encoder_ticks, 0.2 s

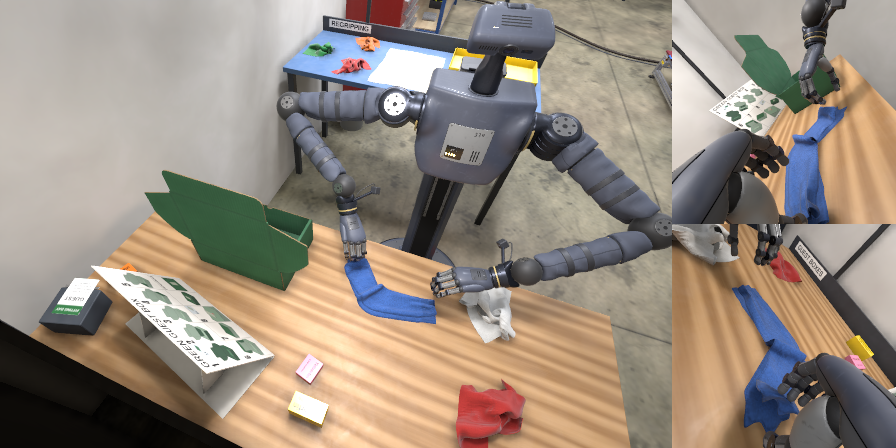R joints 40 83 -80 135 28 -33 43, 356 -244 62, 3 3 -100, 83 56 4, 44, tips 15 18 124, 21 77 125, 4 76 125, -12 77 122, -28 78 109. L joints 67 53 -100 113 109 -12 -48, 430 45 93, 10 -41 -91, -23 88 -42, 56, tips 15 -12 124, 21 -83 125, 4 -83 125, -13 -83 122, -28 -84 109. Torso joints 724. Base. Camera 1003 -134 962, -62 -18 -76, -30 95 2
2503,2997,1137,3586,2369,1670,2536,44,15,18,124,21,77,125,4,76,125,-12,77,122,-28,78,109,2809,2652,911,3337,3292,1910,1499,56,15,-12,124,21,-83,125,4,-83,125,-13,-83,122,-28,-84,109,724,0,0,2048

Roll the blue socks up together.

2515,2949,1147,3560,2384,1641,2525,44,15,17,124,21,77,125,4,76,125,-12,77,122,-28,78,109,2809,2652,912,3337,3293,1910,1498,56,15,-12,124,21,-84,125,4,-83,125,-13,-83,122,-28,-85,109,724,0,0,2048
